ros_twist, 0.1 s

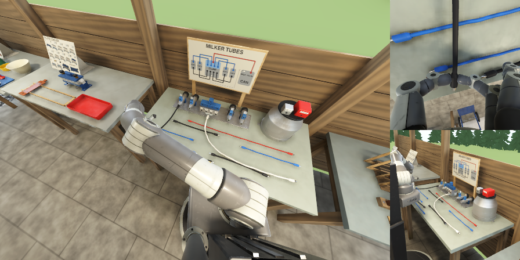R 496 492 35, -8 -11 -99, -57 -81 14, 10, tips 0 -19 156, 30 111 168, 0 14 159, -30 109 169. Base. Head 2 56. Camera 11 160 863, 56 2 -83, 3 -100 0

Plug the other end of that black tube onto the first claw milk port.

twist: {linear: {x: 0.004, y: 0.001, z: 0.013}, angular: {x: 0.00, y: 0.00, z: 0.00}}
gripper: {position: 0.000}
thumb: {thumb_x: 0.000, thumb_y: 0.000, thumb_z: 0.000}
index: {index_x: 0.000, index_y: -0.020, index_z: 0.013}
middle: {middle_x: 0.000, middle_y: 0.000, middle_z: 0.000}
ring: {ring_x: 0.000, ring_y: -0.023, ring_z: 0.012}
cmd_vel: {linear: {x: 0.000, y: 0.000}, angular: {z: 0.00}}
head: {pan: 0.00, tilt: 0.00}
